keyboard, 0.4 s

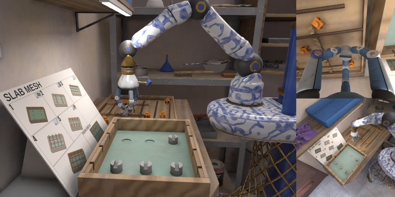R -83 307 980, -1 100 0, -66 0 -75, 27, tips 0 -22 146, 19 12 146, -18 10 145. Base. Camera 390, 0 26 97, 100 -1 0

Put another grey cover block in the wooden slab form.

> d33 r18 s72 q6 l1 x15 index 0 0 -1
